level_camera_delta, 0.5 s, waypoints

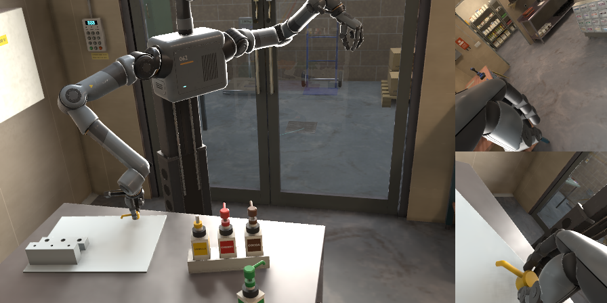R -433 984 1549, -1 100 0, -14 0 99, 22, tips 16 25 124, 25 64 124, 6 64 125, -13 40 59. L 464 475 1893, 0 100 0, -87 0 49, 5, tips 17 -36 124, 24 -57 125, 6 -57 125, -13 -40 67. Base. Camera 1906, -3 43 90, 100 7 0

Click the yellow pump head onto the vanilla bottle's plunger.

R554460446500544500485t502521494i499491497m500489495r500502497 L500500500500500500501t500500500i500500500m500500500r500500500
